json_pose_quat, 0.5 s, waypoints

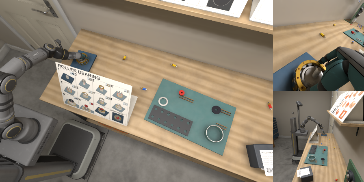R 592 -90 933, 33 5 -94, 22 -98 2, 50, tips 12 -4 105, 12 80 107, 5 38 52. Base. Camera 163 -689 1871, 32 17 -93, 35 -94 -5
{"arm": {"position": [0.592, -0.090, 0.933], "rotation": [0.008, -0.979, -0.111, -0.172], "gripper": 0.050, "thumb": [0.012, -0.004, 0.105], "index": [0.012, 0.080, 0.107], "middle": [0.005, 0.038, 0.052]}, "base": [0.000, 0.000, 0.000]}

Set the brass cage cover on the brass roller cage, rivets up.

{"arm": {"position": [0.592, -0.090, 0.931], "gripper": 0.054, "thumb": [0.012, -0.007, 0.104], "index": [0.012, 0.084, 0.105]}}
